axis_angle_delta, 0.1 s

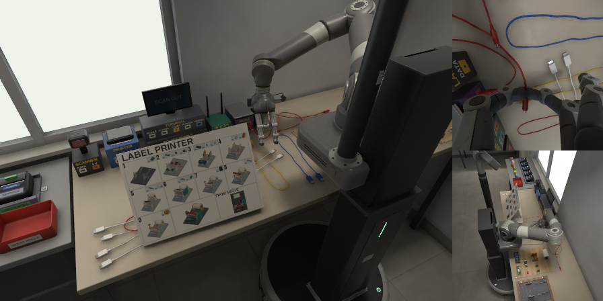R 409 147 74, -13 3 -99, -96 24 14, 0, tips 0 -14 158, 30 105 172, 0 6 161, -30 108 170. Base. Camera -501 703 816, 72 -30 -63, -40 -91 -2

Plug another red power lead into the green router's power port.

position: 0.8 3.2 0.2; rotation: 0.00 0.00 -1.00 17.0; thumb: 0.0 0.6 -0.4; index: 0.0 -0.4 0.2; middle: 0.0 -0.8 -0.5; ring: 0.0 -0.3 0.2
base: 0.0 0.0 0.0
